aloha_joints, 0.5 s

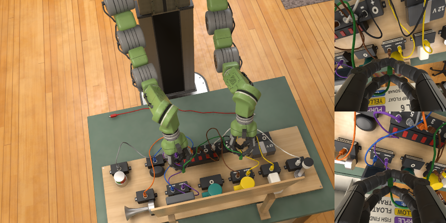R joints -9 41 17 67 134 130 36, 709 -89 197, 36 8 -93, -28 96 -3, 0, tips 18 -2 145, 18 7 145, -18 8 146, -18 -7 146. L joints -3 35 26 64 137 130 31, 706 149 196, 36 -8 -93, 28 96 2, 0, tips 18 2 145, 18 -6 146, -18 -8 146, -18 7 146. Torso joints 685. Base. Camera 1217 -135 1496, -49 3 -87, 19 98 -8
[-0.053, 0.618, 0.455, 1.114, 2.383, 2.276, 0.536, 0.00, 0.018, 0.002, 0.145, 0.018, -0.006, 0.146, -0.018, -0.008, 0.146, -0.018, 0.007, 0.146, -0.163, 0.713, 0.302, 1.174, 2.342, 2.272, 0.628, 0.00, 0.018, -0.002, 0.145, 0.018, 0.007, 0.145, -0.018, 0.008, 0.146, -0.018, -0.007, 0.146, 0.685, 0.000, 0.000, 0.000]

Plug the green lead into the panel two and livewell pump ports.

[-0.073, 0.592, 0.451, 1.153, 2.402, 2.256, 0.601, 0.00, 0.018, -0.028, 0.123, 0.018, 0.038, 0.109, -0.018, 0.036, 0.110, -0.018, -0.038, 0.109, -0.184, 0.689, 0.297, 1.210, 2.364, 2.246, 0.698, 0.00, 0.018, 0.028, 0.122, 0.018, -0.037, 0.110, -0.018, -0.038, 0.108, -0.018, 0.038, 0.109, 0.685, 0.000, 0.000, 0.000]
